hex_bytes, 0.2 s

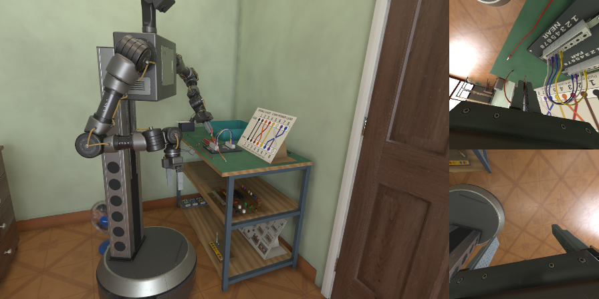R -189 461 1002, 10 98 -20, 52 -22 -82, 110. L -72 345 1549, 47 76 -45, 67 2 74, 5. Base. Camera 1265, 1 28 96, 100 -5 0

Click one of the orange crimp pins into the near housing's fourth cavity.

8008008008008008000009C490B79771976B6F6FFE800800800
